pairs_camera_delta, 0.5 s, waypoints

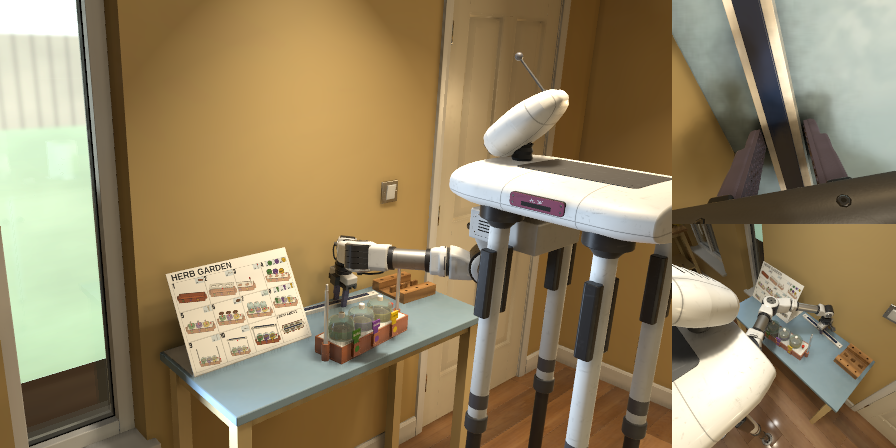R 15 279 2231, -10 92 38, 57 37 -74, 38. Base. Camera 900, 3 -96 -28

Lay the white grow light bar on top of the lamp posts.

position x=+1 y=-7 z=-3 grip=-38 | base forward=+0 left=+0 turn_left=+0.0
